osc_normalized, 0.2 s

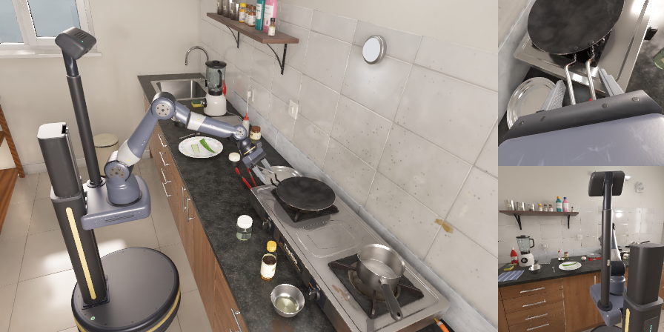R 663 -285 152, 43 -59 -68, -81 -59 0, 66. Base. Camera 59 -1329 931, 37 76 -53, 91 -40 8

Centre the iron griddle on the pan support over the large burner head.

[0.001, 0.006, -0.002, 0.000, 0.000, 0.000, -0.21, 0.000, 0.000, 0.000]
